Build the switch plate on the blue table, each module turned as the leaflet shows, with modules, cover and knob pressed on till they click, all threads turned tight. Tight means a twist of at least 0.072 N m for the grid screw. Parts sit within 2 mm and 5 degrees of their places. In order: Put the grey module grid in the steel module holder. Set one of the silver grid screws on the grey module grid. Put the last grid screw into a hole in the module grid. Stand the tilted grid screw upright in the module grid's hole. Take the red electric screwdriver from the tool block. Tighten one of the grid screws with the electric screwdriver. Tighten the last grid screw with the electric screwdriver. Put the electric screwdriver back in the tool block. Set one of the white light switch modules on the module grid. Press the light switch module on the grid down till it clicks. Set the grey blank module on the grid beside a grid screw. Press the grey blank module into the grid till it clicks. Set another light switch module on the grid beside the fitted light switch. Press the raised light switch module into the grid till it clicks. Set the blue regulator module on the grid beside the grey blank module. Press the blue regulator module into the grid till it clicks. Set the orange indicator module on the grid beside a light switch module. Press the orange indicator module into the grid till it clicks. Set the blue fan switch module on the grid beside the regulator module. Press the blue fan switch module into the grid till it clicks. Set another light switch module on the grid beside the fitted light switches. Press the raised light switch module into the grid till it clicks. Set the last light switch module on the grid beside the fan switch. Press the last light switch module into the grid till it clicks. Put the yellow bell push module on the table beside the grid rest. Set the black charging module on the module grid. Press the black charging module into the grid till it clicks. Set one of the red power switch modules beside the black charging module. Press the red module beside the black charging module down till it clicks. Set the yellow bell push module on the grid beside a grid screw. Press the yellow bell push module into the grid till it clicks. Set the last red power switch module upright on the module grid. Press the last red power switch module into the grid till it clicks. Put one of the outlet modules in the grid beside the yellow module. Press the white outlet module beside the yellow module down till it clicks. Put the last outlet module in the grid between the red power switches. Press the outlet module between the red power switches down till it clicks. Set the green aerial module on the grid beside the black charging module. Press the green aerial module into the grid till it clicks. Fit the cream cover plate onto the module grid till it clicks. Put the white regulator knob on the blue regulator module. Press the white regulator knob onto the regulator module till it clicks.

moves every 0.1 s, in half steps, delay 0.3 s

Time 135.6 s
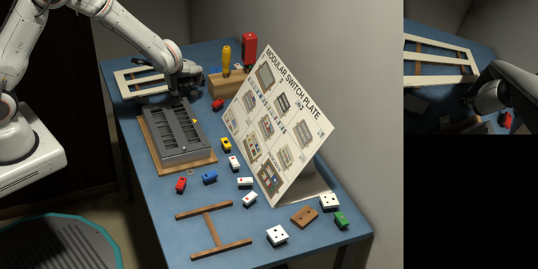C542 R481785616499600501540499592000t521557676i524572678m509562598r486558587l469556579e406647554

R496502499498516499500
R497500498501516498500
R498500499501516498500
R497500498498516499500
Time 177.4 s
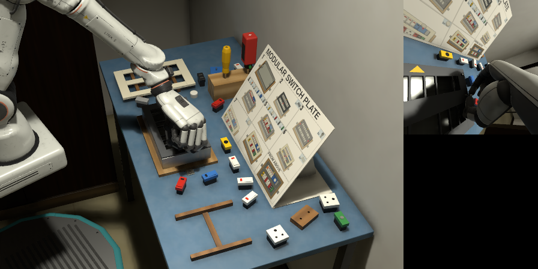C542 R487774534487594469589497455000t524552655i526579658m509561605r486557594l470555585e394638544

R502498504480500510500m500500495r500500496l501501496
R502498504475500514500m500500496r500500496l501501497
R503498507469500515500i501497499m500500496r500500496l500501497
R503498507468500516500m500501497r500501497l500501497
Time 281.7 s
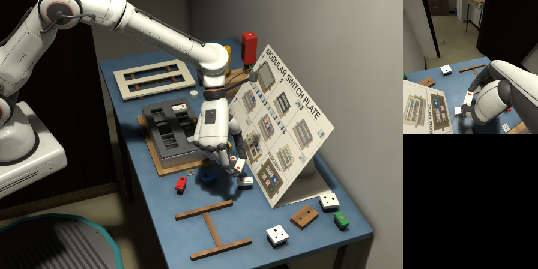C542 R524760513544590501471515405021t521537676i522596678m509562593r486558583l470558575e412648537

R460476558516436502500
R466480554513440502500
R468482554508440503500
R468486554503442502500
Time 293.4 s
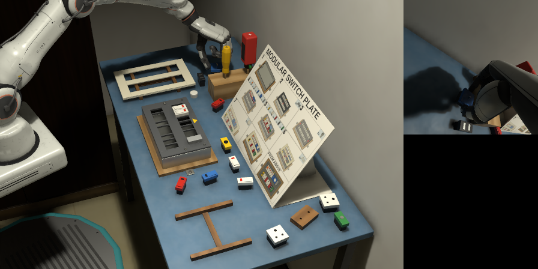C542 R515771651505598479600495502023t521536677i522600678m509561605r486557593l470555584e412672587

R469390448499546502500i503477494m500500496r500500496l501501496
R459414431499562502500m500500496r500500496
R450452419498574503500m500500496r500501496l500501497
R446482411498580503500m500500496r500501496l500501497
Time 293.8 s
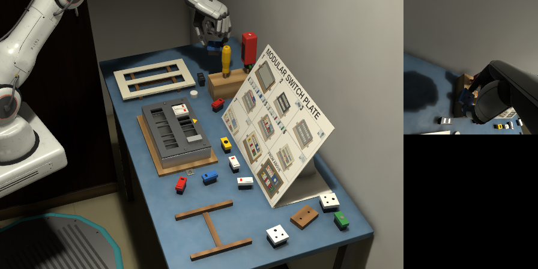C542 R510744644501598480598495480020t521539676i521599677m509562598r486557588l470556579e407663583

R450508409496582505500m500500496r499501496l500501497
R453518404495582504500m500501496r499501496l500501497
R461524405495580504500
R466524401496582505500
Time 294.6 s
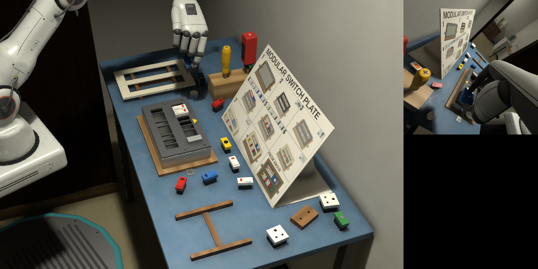C542 R492743606483598494518497402000t523556671i524580673m509563590r486559580l469559573e413663577

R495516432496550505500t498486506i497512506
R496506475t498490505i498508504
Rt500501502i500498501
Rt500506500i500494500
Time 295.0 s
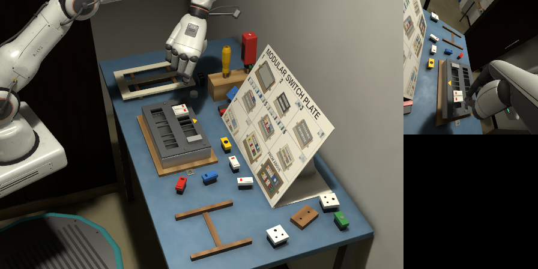C542 R490747587480598504466497406005t522548675i522589677m509561602r486557590l470555582e421665568

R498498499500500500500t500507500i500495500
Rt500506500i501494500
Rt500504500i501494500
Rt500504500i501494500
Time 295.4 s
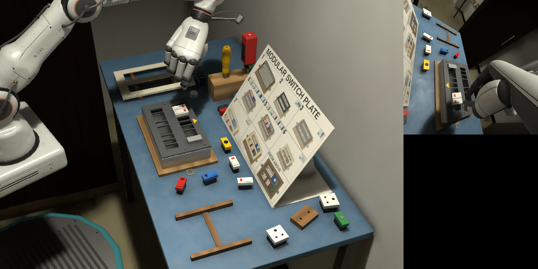C542 R490748587480598503466496406001t521551677i522585678m508562606r486557594l469555584e421665568

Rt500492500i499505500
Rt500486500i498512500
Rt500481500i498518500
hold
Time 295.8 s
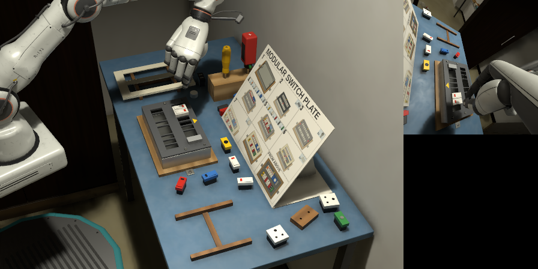C542 R490747587480598503466496406000t521555677i523579679m508562606r486557594l469555584e421665568

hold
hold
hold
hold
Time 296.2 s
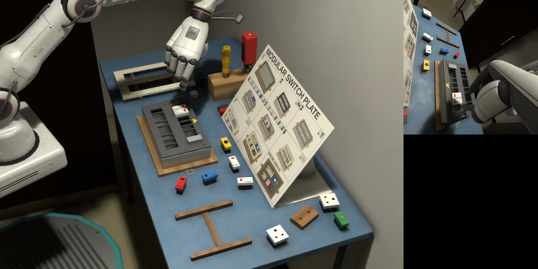C542 R490747587480598503466496406021t521537677i522596678m508562606r486557594l469555584e421665568

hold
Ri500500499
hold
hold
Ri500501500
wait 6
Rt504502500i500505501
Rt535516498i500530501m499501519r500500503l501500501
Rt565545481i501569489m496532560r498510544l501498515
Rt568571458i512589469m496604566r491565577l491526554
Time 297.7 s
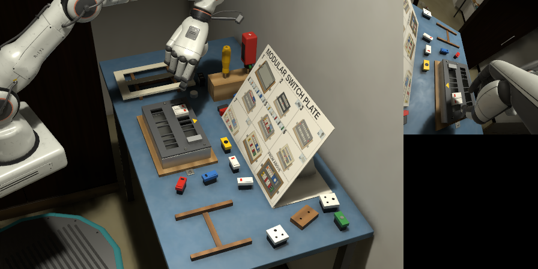C542 R490747587480598503466496406023t522536677i522597678m508562606r486557594l469555584e421665568

Rt535584440i510571463m498646521r490636547l477582557
R497498500t494572445i512535475m501616483r491638498l473618517
R497498500t482541468i506511490r497585467l480587488
Rt486515489i505507493m501515487r500521484l493542475
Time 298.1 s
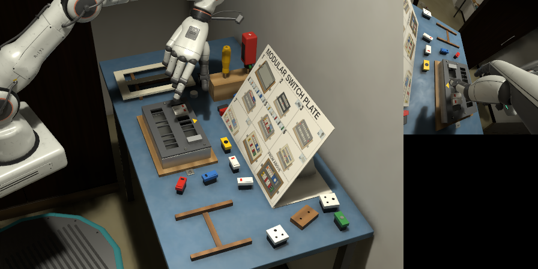C542 R490747587480598503466496406048t600605638i531688653m504659679r478620672l462580640e421665568

Rt492504499i502505494m500508492r500505494l500510490
R500496497503496500500m500506494l501506494
R504490495504486498500
R507478493508472499500r500501499
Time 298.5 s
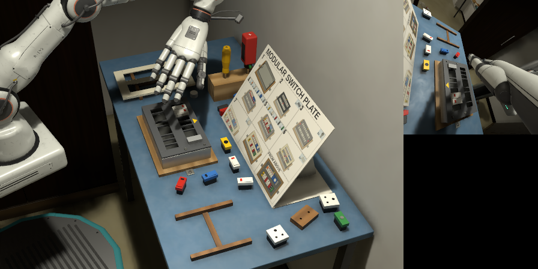C542 R489747588480598503466496406042t582646606i538703639m506715648r475703642l442672624e421665568

R514462491513452499500
R518452489517436500500
R521448488518430503500
R522448486518428506500t500500499
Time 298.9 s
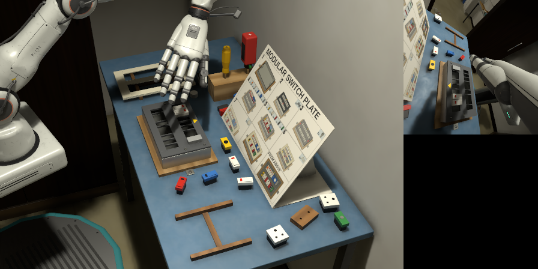C542 R492743586479598505487502401042t579647606i538704637m506718645r475706638l444675621e416659566

R525448486520424507500
R525452489517426507500
R525454489515426511500
R524460490513426512500
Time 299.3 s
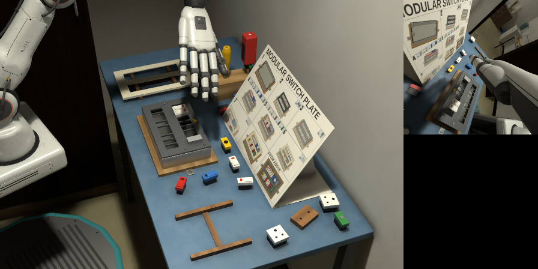C542 R496733584470595505541518410042t578647605i538704637m506718645r475706638l444675621e407649559

R526462492512426514500
R526464492508426516500
R524470490505426516500
R523476492504424518500
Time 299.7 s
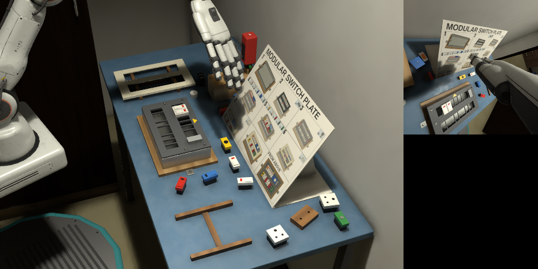C542 R502724582459591495579532449042t579647605i538704637m506718645r475706638l444675621e405646554

R522478494501424518500
R521484495499426519500
R518490496494428518500
R516496495491426519500
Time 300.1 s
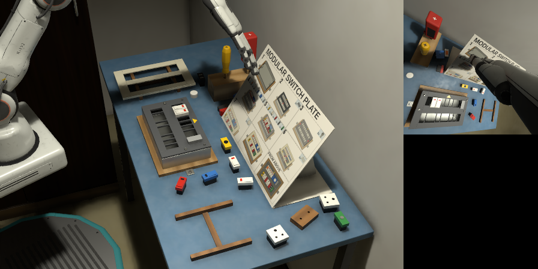C542 R507718579456585471589546501042t579647605i538704637m506718645r475706638l444675621e411650553

R515502496490426517500
R514508495487426515500
R512514494483426513500
R510520493483424510500
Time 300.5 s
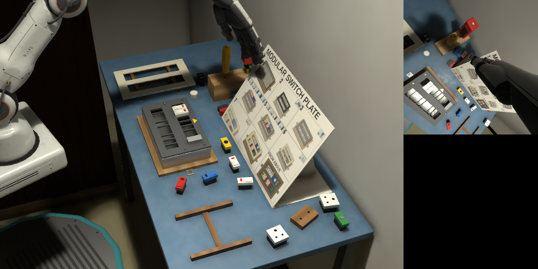C542 R512717577469577444568559544042t579647605i538704637m506718645r475706638l444675621e417656556

R510530490481424509500
R508546489481426506500
R508574489480428503500
R507596490484438501500
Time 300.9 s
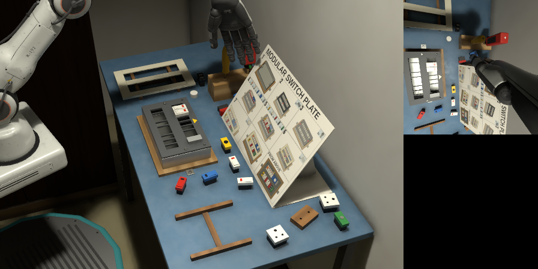C542 R517721575501567425529571564042t579647605i538704637m506718645r475706638l444675621e416656558

R505610494491460499500
R501600496497478498500
R500576497500490500500
R498540499
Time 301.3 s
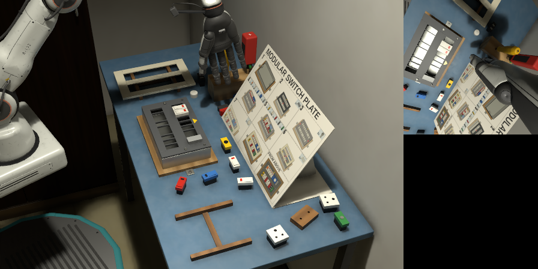C542 R520741573534557425500579561042t579647605i538704637m506718645r475706638l444675621e413653558

R498514499
hold
R497498498
hold
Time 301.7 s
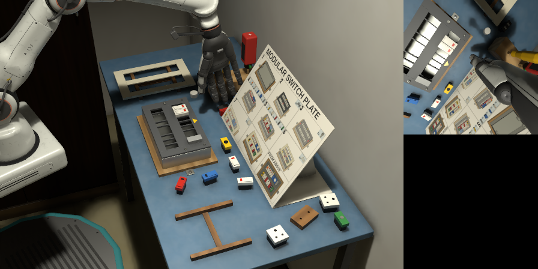C542 R521752573537557427498580560042t579647605i538704637m506718645r475706638l444675621e414654559

R498504499
R498512499
R498520499
R498520499
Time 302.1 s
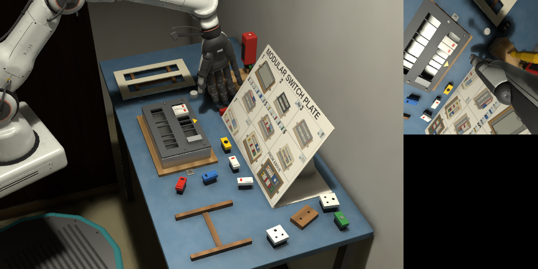C542 R521752573537557427497579561042t579647605i538704637m506718645r475706638l444675621e414654559

R498514499
R498508499
hold
hold
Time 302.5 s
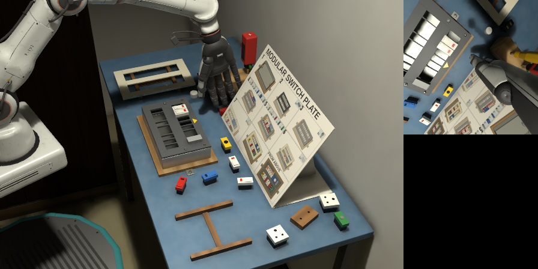C542 R521757573537557427498579561042t579647605i538704637m506718645r475706638l444675621e415655559

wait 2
R498500499
hold
R498502499
R497500498500498500500
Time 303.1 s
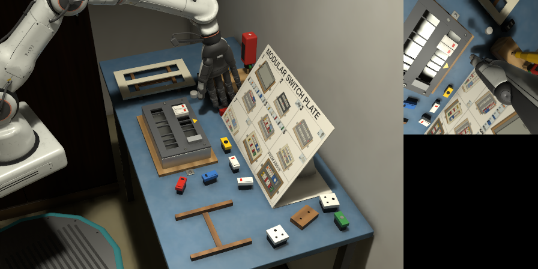C542 R521757573537557427497579561042t579647605i538704637m506718645r475706638l444675621e415655559

R494498495499492502500
R489498495496488502500
R485498494494488501500
R485498494494488501500m502500499
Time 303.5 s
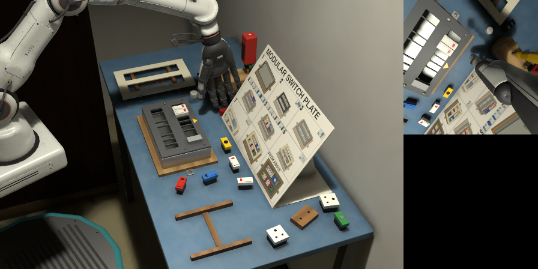C542 R520758572538558428496579561042t579647605i538704637m506718645r475706638l444675621e415655559

R487498493493488503500
R489500495495492504500m503500500
R494498498496496502500
hold
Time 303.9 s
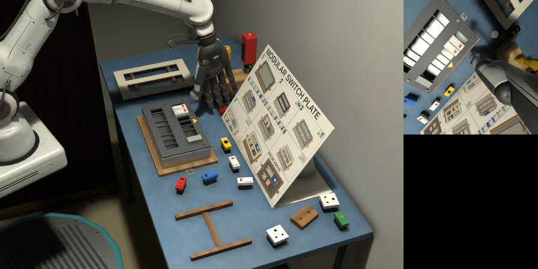C542 R518757571544556430490581558042t579647605i538704637m505718645r475706638l444675621e412652558

R498500499
hold
R498498499
R497492500498502499500
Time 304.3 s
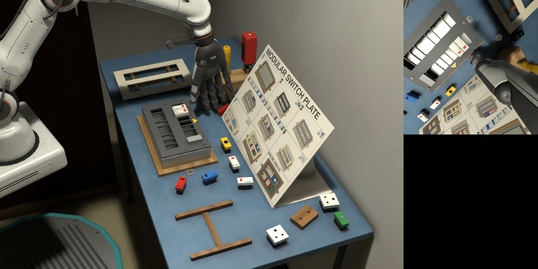C542 R517757571546555430487581557042t579647605i538704637m506718645r475706638l444675621e412652558

R503488502498506499500
R515490503504510498500m499500500
R525496506507514497500
R530502507507518497500
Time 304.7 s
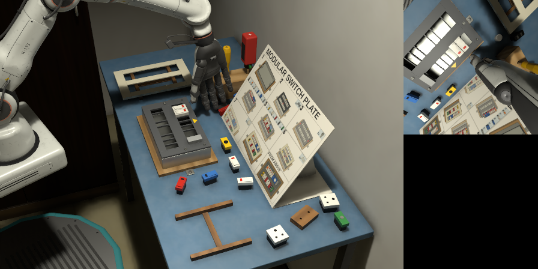C542 R517756571545555430488582556042t579647605i538704637m507718645r475706638l444675621e412652558

R532506511505514496500
R530506510
R524504508
hold
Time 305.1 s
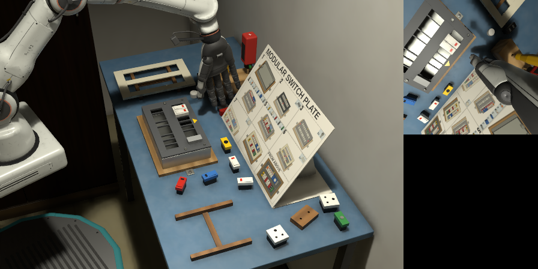C542 R523756573537558427496579561042t579647605i538704637m506718645r475706638l444675621e417657560

R501500498
hold
R498498499
R500500500500500500500
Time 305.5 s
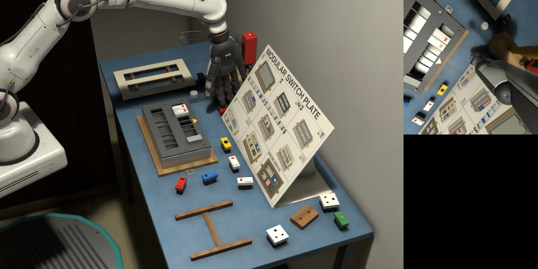C542 R527757575537558427497579561042t579647605i538704637m506718645r475706638l444675621e420660561

R502504501499502502500
R502506501498502503500
R500504500498500503500
R494500495498498503500
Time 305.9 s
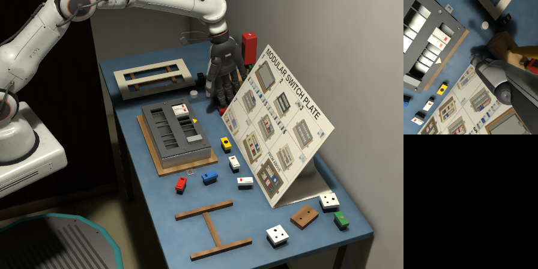C542 R527758575537558427497579561042t579647605i538704637m506718645r475706638l444675621e420661561

R486500492
R483500490500496500500
R480496490500494500500
R479496492498496499500
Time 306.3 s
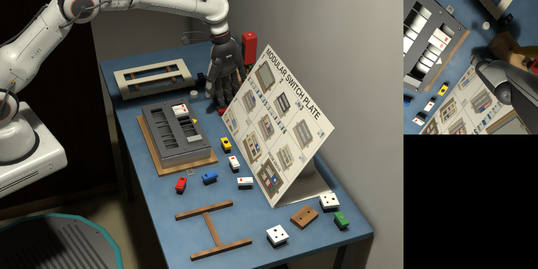C542 R526759574536557426495580560042t579647605i538704637m506718645r475706638l444675621e421662561

R479496495496496499500
R484496495
hold
R497498498500500500500
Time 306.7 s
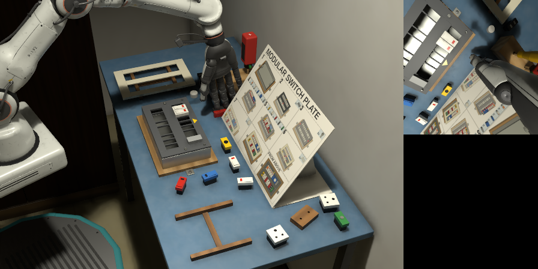C542 R522758572539556427493581558042t579647605i538704637m506718645r475706638l444675621e417657560

R498500499
hold
R497498498499498502500
R494498498498494506500
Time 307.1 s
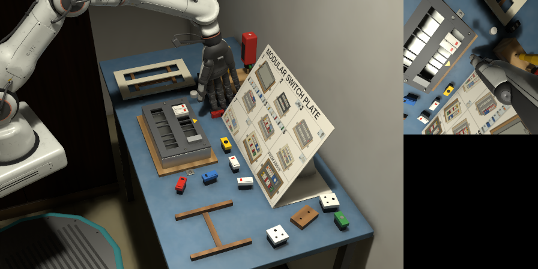C542 R521758572539556427493581558042t579647605i538704637m506718645r475706638l444675621e416657560

R494498498499490509500
R495498496500490510500
R495498494499490512500
R496498495497490510500
R497500498500492507500
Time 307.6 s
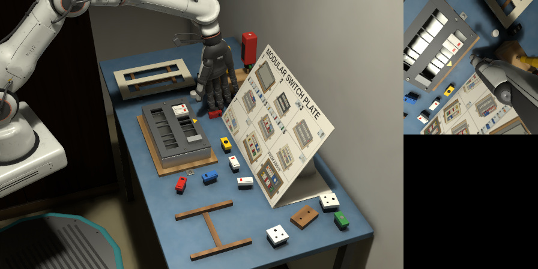C542 R521758572541557429486581557042t579647605i538704637m506718645r475706638l444675621e417657560

R497498498
R501494498499498502500
R509486504500498503500
R517488510505494511500
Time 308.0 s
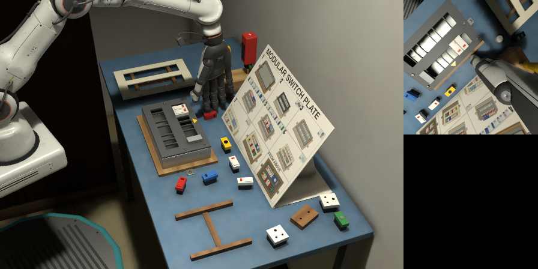C542 R520758572542560431477580555042t579647605i538704637m506718645r475706638l444675621e417657559

R523500512510486524500
R529514511511480535500
R527524507514478535500
R519530504514480528500
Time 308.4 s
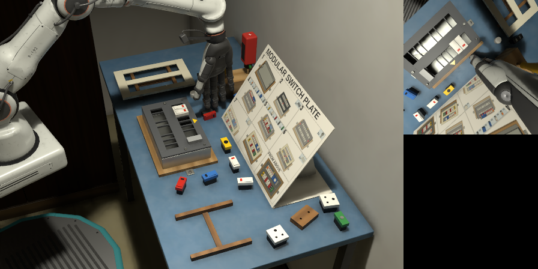C542 R523757574540564434469577556042t579647605i538704637m506718645r475706638l444675621e422662560

R514532501512480524500
R513532502512482524500
R507524500508488516500
R501514498501496506500
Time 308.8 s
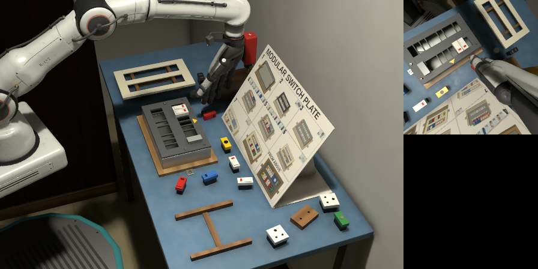C542 R528763576533579449442560556042t579647605i538704637m506718645r475706638l444675621e435680559

hold
hold
hold
R498504499
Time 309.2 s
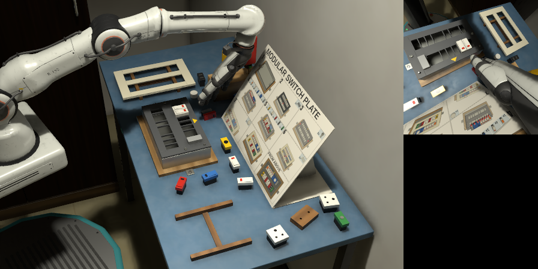C542 R529768577528585455433551554042t579647605i538704637m506718645r475706638l444675621e439689559

R498510499
R501514496
R500510493
R500500490497498493500
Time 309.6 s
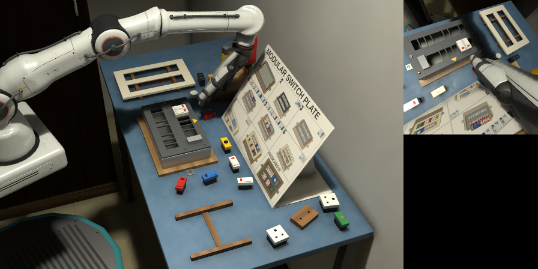C542 R529768577528584454433551554042t579647605i538704637m506718645r475706638l444675621e439689559

R500488490494496488500
R499482492494494488500
R500482493494492488500
R500482493494492488500
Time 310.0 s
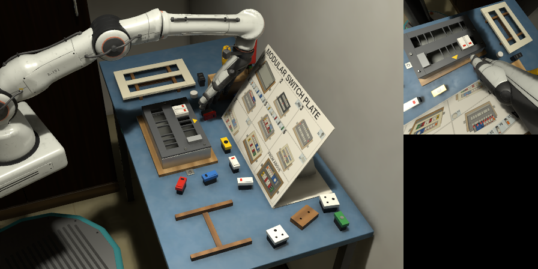C542 R530770575531583453434554552043t579647605i538704637m506718644r475706638l444675621e437685559

R497482493494492488500
R499484492494492488500
R499484494493492490500
R498488496
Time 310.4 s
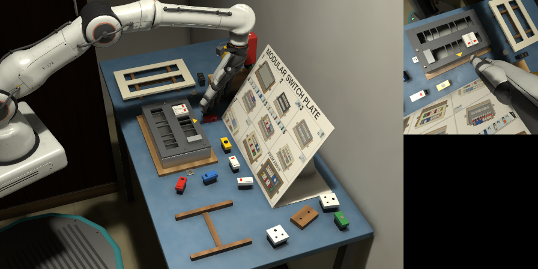C542 R531766573541577451437563546043t579647605i538704637m506718644r475706638l444675621e432676559

hold
R498498499
hold
hold
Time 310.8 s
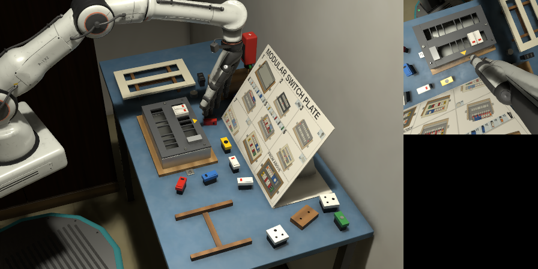C542 R531764572548572450439568540043t579647605i538704637m506718644r475706638l444675621e430672559

hold
R504502508499492504500
R510506517499484512500
R510510520498482513500
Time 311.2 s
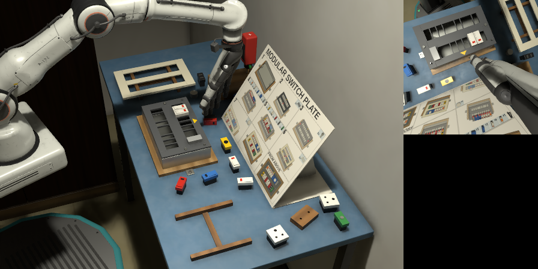C542 R531764572547572450439568540043t579647605i538704637m506718644r475706638l444675621e430672559

R511510513496484512500
R508506499497490508500
R507502487500494503500
R507498483
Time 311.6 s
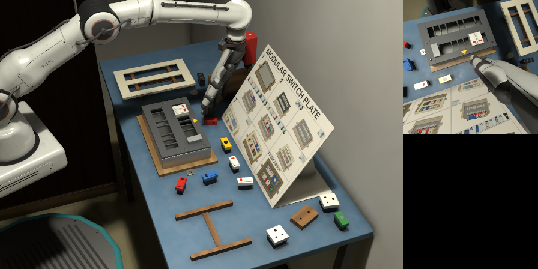C542 R533765576547576454430563532043t579647605i538704637m506718645r475706638l444675621e435682562

R507498483501498498500
R506500485500496500500
R505498484500496500500
R505498484
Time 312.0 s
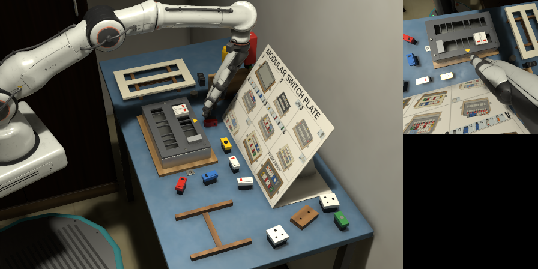C542 R535766574547577456427561529043t579647605i538704637m506718644r475706638l444675621e436684561

R506498485501498498500
R503498490
R500496497500498500500
R498488506
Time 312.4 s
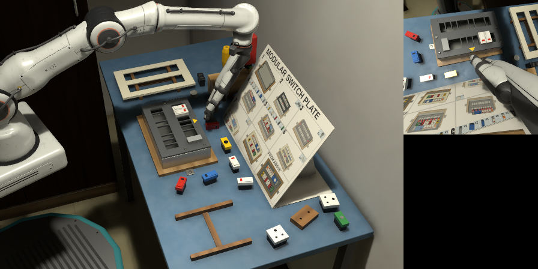C542 R537766571548577458426561528043t579647605i538704637m506718644r475706638l444675621e437683559

R497480510
R491476509502506494500
R484478501501512488500
R477472498502516484500
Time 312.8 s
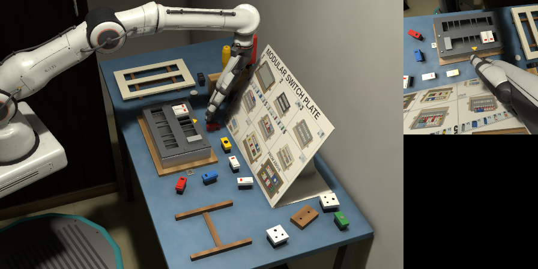C542 R537765571548577459426561527043t579647605i538704637m506718644r475706638l444675621e437683559

R471468496504520481500
R468464496504520478500
R470466498502520480500
R470468500500520480500
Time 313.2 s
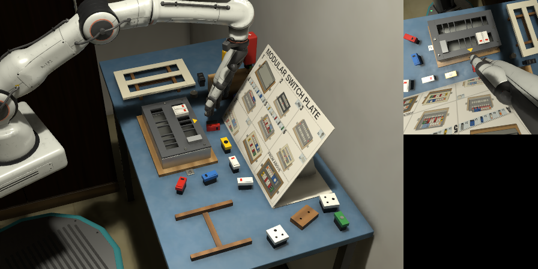C542 R534760571551573454435568535043t579647605i538704637m506718644r475706638l444675621e429669558

R473470500499518482500
R479478502502516484500
R485488507507516487500
R490496510510516490500
